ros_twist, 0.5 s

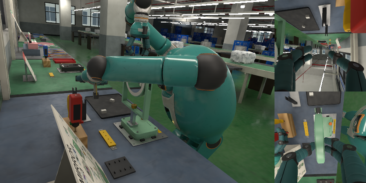R 341 110 365, 1 0 -100, -94 -34 -1, 16, tips 0 -18 144, 12 15 146, -12 15 146. L 534 155 265, 13 -90 -42, 99 14 2, 40, tips 0 29 145, 12 -28 147, -12 -28 147. Base. Camera 499 920 483, -20 -93 -31, -98 18 9

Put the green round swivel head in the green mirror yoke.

right_twist: {linear: {x: -0.002, y: 0.004, z: -0.025}, angular: {x: 0.00, y: 0.00, z: 0.00}}
right_gripper: {position: 0.001}
right_thumb: {thumb_x: 0.000, thumb_y: 0.000, thumb_z: 0.000}
right_index: {index_x: 0.000, index_y: 0.000, index_z: 0.000}
right_middle: {middle_x: 0.000, middle_y: 0.000, middle_z: 0.000}
left_twist: {linear: {x: 0.000, y: 0.000, z: 0.000}, angular: {x: 0.00, y: 0.00, z: 0.00}}
left_gripper: {position: 0.040}
left_thumb: {thumb_x: 0.000, thumb_y: 0.000, thumb_z: 0.000}
left_index: {index_x: 0.000, index_y: 0.000, index_z: 0.000}
left_middle: {middle_x: 0.000, middle_y: 0.000, middle_z: 0.000}
cmd_vel: {linear: {x: 0.000, y: 0.000}, angular: {z: 0.000}}
